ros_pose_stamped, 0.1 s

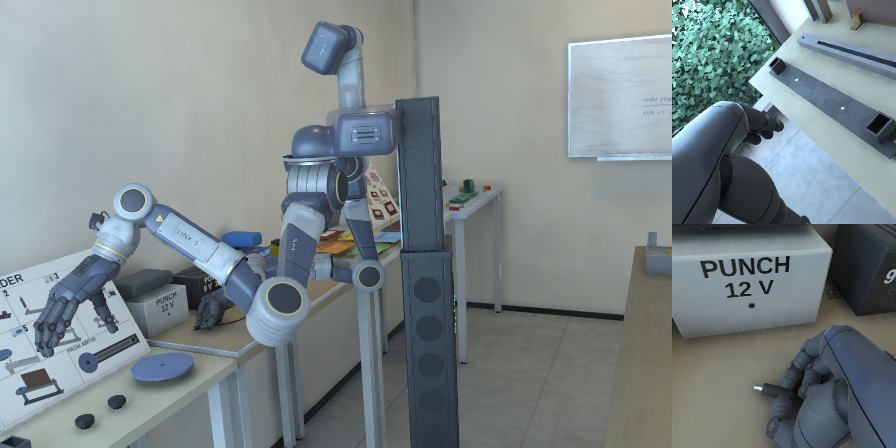R 508 -141 0, 40 37 -84, 68 -73 0, 1, tips 18 34 105, 19 57 107, 7 44 71, -10 40 63, -21 39 57. L 444 511 242, 7 0 -100, -58 -81 -3, 96, tips 15 12 123, 21 -106 124, 4 -106 125, -13 -107 122, -28 -104 102. Base. Camera -167 1441 610, 17 -96 -20, -98 -16 -7
right_pose: {position: {x: 0.5081, y: -0.1412, z: -0.0001}, orientation: {x: -0.894, y: -0.349, z: -0.263, w: 0.102}}
right_gripper: {position: 0.0007}
right_thumb: {thumb_x: 0.0178, thumb_y: 0.0344, thumb_z: 0.1053}
right_index: {index_x: 0.0186, index_y: 0.0567, index_z: 0.1073}
right_middle: {middle_x: 0.0067, middle_y: 0.0435, middle_z: 0.0707}
right_ring: {ring_x: -0.0099, ring_y: 0.0403, ring_z: 0.0631}
right_little: {little_x: -0.0208, little_y: 0.0389, little_z: 0.0569}
left_pose: {position: {x: 0.4442, y: 0.5110, z: 0.2417}, orientation: {x: -0.952, y: 0.306, z: -0.032, w: 0.008}}
left_gripper: {position: 0.0960}
left_thumb: {thumb_x: 0.0150, thumb_y: 0.0120, thumb_z: 0.1231}
left_index: {index_x: 0.0211, index_y: -0.1056, index_z: 0.1242}
left_middle: {middle_x: 0.0040, middle_y: -0.1062, middle_z: 0.1253}
left_ring: {ring_x: -0.0126, ring_y: -0.1069, ring_z: 0.1215}
left_little: {little_x: -0.0281, little_y: -0.1044, little_z: 0.1022}
base: {forward: 0.0000, left: 0.0000, turn_left: 0.000}

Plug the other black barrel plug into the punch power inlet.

right_pose: {position: {x: 0.5103, y: -0.1404, z: 0.0184}, orientation: {x: -0.908, y: -0.309, z: -0.266, w: 0.094}}
right_gripper: {position: 0.0000}
right_thumb: {thumb_x: 0.0179, thumb_y: 0.0364, thumb_z: 0.1054}
right_index: {index_x: 0.0186, index_y: 0.0547, index_z: 0.1073}
right_middle: {middle_x: 0.0067, middle_y: 0.0435, middle_z: 0.0684}
right_ring: {ring_x: -0.0100, ring_y: 0.0404, ring_z: 0.0609}
right_little: {little_x: -0.0208, little_y: 0.0389, little_z: 0.0539}
left_pose: {position: {x: 0.4441, y: 0.5110, z: 0.2418}, orientation: {x: -0.952, y: 0.306, z: -0.032, w: 0.009}}
base: {forward: 0.0002, left: -0.0001, turn_left: 0.001}
